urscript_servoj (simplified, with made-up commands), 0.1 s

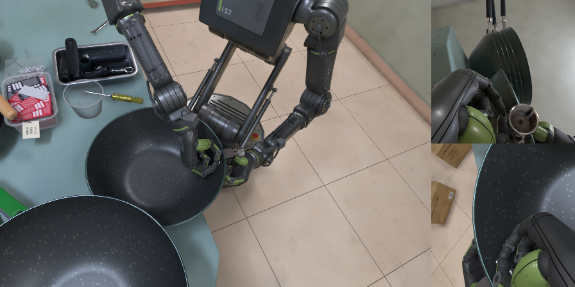R joints 99 5 -123 80 125 -22 84, 475 165 81, -43 77 -48, 77 3 -63, 0, tips 18 39 106, 19 51 107, 7 44 66, -10 42 59, -21 40 54. L joints -7 21 -16 95 15 31 113, 472 169 81, 45 -74 50, -86 -51 2, 0, tips 18 -36 106, 19 -58 107, 6 -44 72, -10 -40 64, -21 -39 58. Torso joints 275. Camera 849 244 750, -53 -15 -83, -48 86 16
right: servoj([1.7337, 0.0838, -2.1518, 1.3989, 2.1849, -0.3825, 1.4704])
right: rq_move(255)
right: set_thumb([0.018, 0.039, 0.106])
right: set_index([0.019, 0.051, 0.107])
right: set_middle([0.007, 0.044, 0.066])
right: set_ring([-0.010, 0.042, 0.059])
right: set_little([-0.021, 0.040, 0.054])
left: servoj([-0.1293, 0.3700, -0.2745, 1.6528, 0.2644, 0.5434, 1.9772])
left: rq_move(255)
left: set_thumb([0.018, -0.036, 0.106])
left: set_index([0.019, -0.058, 0.107])
left: set_middle([0.006, -0.044, 0.072])
left: set_ring([-0.010, -0.040, 0.064])
left: set_little([-0.021, -0.039, 0.058])
set_torso([0.275])

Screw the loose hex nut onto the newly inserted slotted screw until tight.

right: servoj([1.7335, 0.0827, -2.1525, 1.3984, 2.1846, -0.3815, 1.4712])
right: set_thumb([0.018, 0.041, 0.105])
right: set_index([0.019, 0.049, 0.107])
right: set_middle([0.007, 0.044, 0.067])
right: set_ring([-0.010, 0.042, 0.060])
left: set_thumb([0.018, -0.038, 0.105])
left: set_index([0.019, -0.055, 0.106])
left: set_middle([0.006, -0.044, 0.069])
left: set_ring([-0.010, -0.040, 0.061])
left: set_little([-0.021, -0.039, 0.055])
